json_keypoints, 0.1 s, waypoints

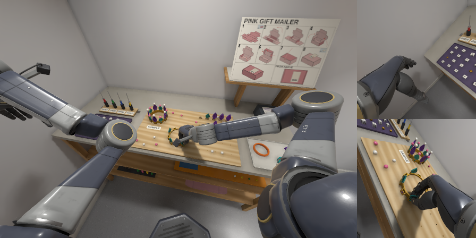R 464 -131 55, 5 5 -100, 98 18 6, 2, tips 15 38 124, 24 54 126, 6 54 126, -10 43 56, -22 42 51. L 535 404 279, 0 0 -100, -64 -77 0, 96, tips 15 12 123, 21 -106 124, 4 -106 125, -13 -107 122, -28 -104 102. Base. Camera 113 -19 595, 68 -16 -71, -23 -97 0
{"right": {"points": [458.5, -136.0, 174.9, 453.8, -132.5, 54.6, 474.9, -128.6, 55.8], "thumb": [15.0, 37.7, 124.3], "index": [24.0, 54.4, 125.6], "middle": [6.5, 54.2, 125.6], "ring": [-10.1, 42.6, 55.7], "little": [-22.0, 42.2, 50.7]}, "left": {"points": [535.8, 403.1, 399.3, 498.0, 359.3, 279.2, 572.6, 448.1, 279.3], "thumb": [15.1, 12.0, 123.1], "index": [21.1, -105.7, 124.2], "middle": [4.0, -106.2, 125.3], "ring": [-12.5, -106.9, 121.5], "little": [-28.1, -104.4, 102.2]}, "base": [0.0, 0.0, 0.000]}

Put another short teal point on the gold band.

{"right": {"points": [458.7, -136.1, 180.3, 451.1, -133.2, 59.8, 477.7, -128.2, 61.3], "thumb": [15.0, 34.7, 123.3], "index": [24.0, 58.4, 124.5], "middle": [6.5, 58.2, 124.6], "ring": [-9.6, 41.4, 56.7], "little": [-21.6, 42.2, 50.5]}, "left": {"points": [535.6, 403.1, 399.5, 497.7, 359.2, 279.5, 572.4, 448.0, 279.6]}, "base": [0.3, -0.7, 0.000]}
